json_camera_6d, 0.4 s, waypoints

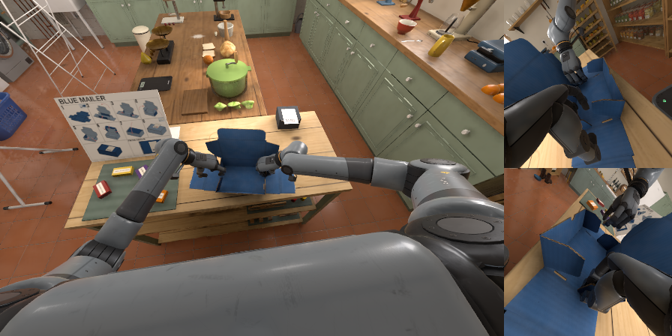R 60 28 795, 1 40 91, -99 -9 6, 0, tips 16 36 123, 24 48 124, 6 51 124, -13 53 120. L -170 30 739, 6 53 85, -98 21 -6, 28, tips 17 -16 109, 27 -77 110, 6 -44 75, -13 -40 67. Head -8 59. Camera 1493, 0 -52 -85
{"right": {"position": [0.060, 0.028, 0.795], "rotation": [-0.105, 0.910, -0.401, -0.994, -0.090, 0.056], "gripper": 0.000, "thumb": [0.016, 0.036, 0.123], "index": [0.024, 0.048, 0.124], "middle": [0.006, 0.051, 0.124], "ring": [-0.013, 0.053, 0.120]}, "left": {"position": [-0.170, 0.030, 0.739], "rotation": [0.206, 0.825, -0.526, -0.977, 0.206, -0.060], "gripper": 0.028, "thumb": [0.017, -0.016, 0.109], "index": [0.027, -0.077, 0.110], "middle": [0.006, -0.044, 0.075], "ring": [-0.013, -0.040, 0.067]}, "head": [-0.140, 1.027]}

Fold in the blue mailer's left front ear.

{"right": {"position": [0.062, 0.035, 0.805], "rotation": [-0.116, 0.907, -0.406, -0.993, -0.097, 0.066], "gripper": 0.000, "thumb": [0.023, 0.074, 0.102], "index": [0.022, 0.026, 0.112], "middle": [0.006, 0.039, 0.117], "ring": [-0.013, 0.049, 0.118]}, "left": {"position": [-0.170, 0.048, 0.693], "rotation": [0.199, 0.826, -0.528, -0.978, 0.203, -0.051], "gripper": 0.019, "thumb": [0.017, -0.020, 0.109], "index": [0.026, -0.072, 0.109], "middle": [0.006, -0.044, 0.074], "ring": [-0.013, -0.040, 0.066]}, "head": [-0.140, 1.027]}
